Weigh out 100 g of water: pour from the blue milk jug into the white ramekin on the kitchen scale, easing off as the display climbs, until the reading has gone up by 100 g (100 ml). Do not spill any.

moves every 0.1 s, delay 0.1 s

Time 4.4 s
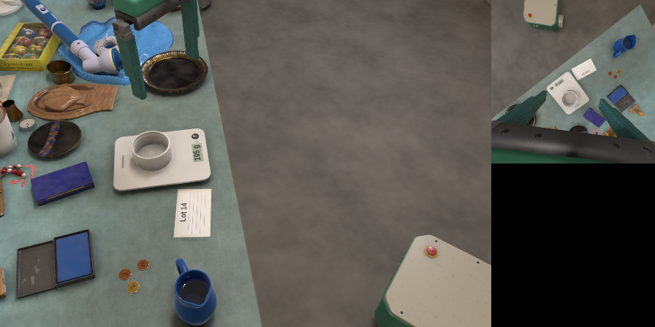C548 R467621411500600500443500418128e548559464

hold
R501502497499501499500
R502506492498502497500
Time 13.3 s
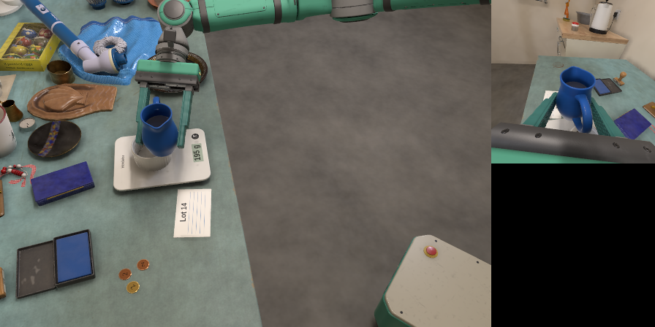C548 R457664411490553416401498510074e560616476

R485506553512506502500e500483511
R484510552515507501500e499482508
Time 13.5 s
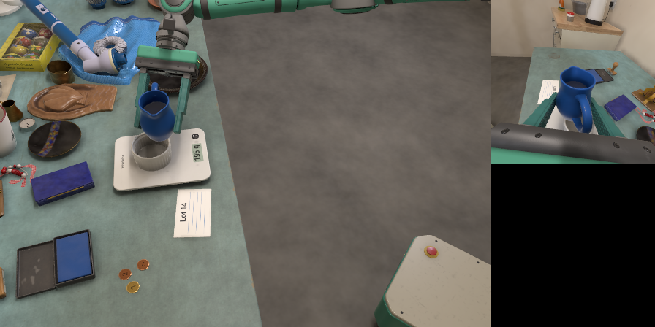C548 R454665423486559421401496515074e560612478

R486514547516506501500e498485506
R488517539515505501500e499489504
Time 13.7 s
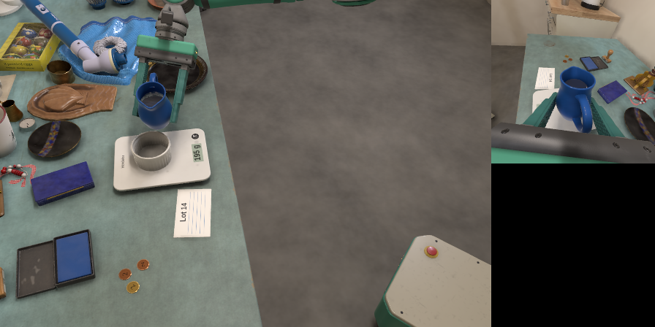C548 R451667434482568429402493519074e560608480

R491519529513505501500e500493503
R494518520511504501500
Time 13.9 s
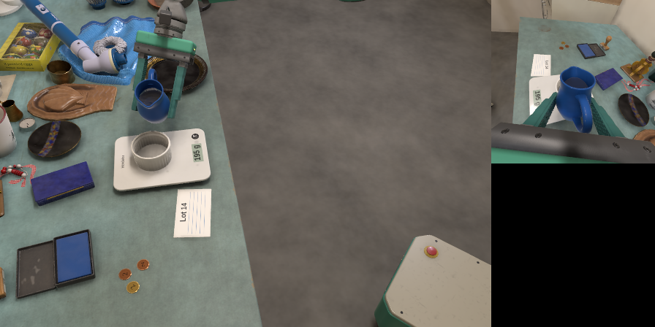C548 R448672441479574437403490521074e559606480

R497517512509503500500
R499514506507502500500
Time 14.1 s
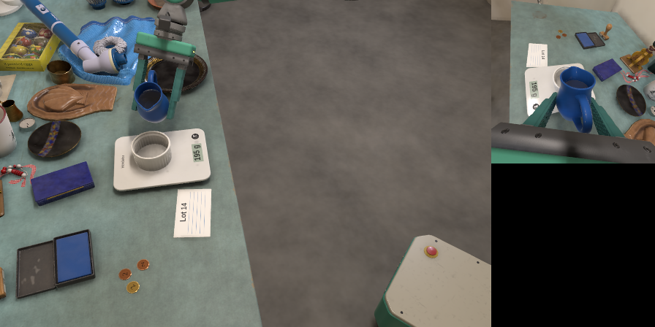C548 R447675444477578442403488523074e559605481

R500508503504501500500
hold
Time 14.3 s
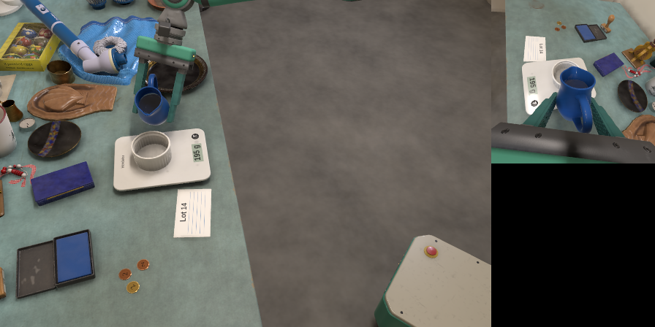C548 R447679446476582447404487524074e560606481

hold
R500499499
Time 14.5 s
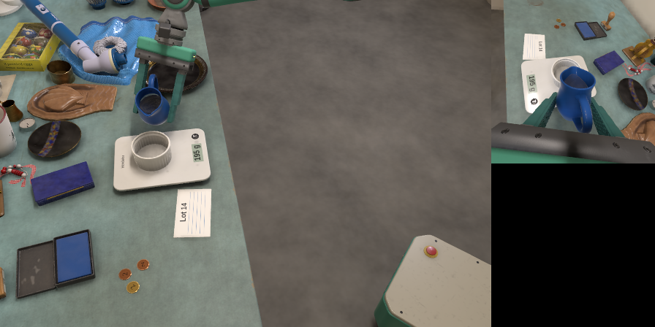C548 R447679447476582448404487524074e560606481

R500499498
R500499500
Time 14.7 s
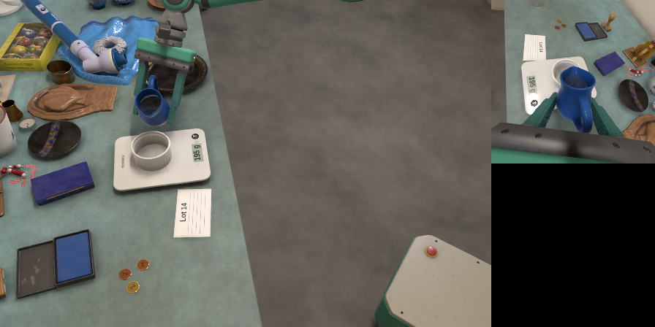C548 R447679445476582448404487524074e560606481

R500498503
hold
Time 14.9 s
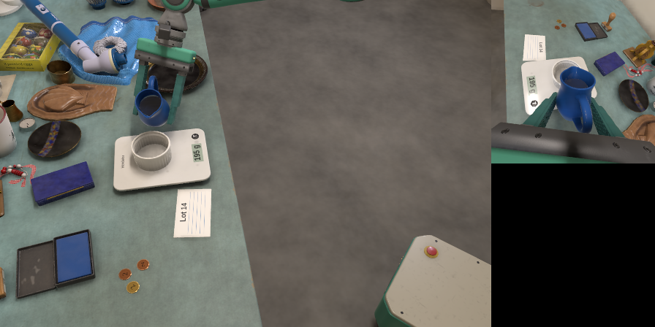C548 R447679445476582448404487524074e560606480

R500497500502500500500
R500496498504500500500
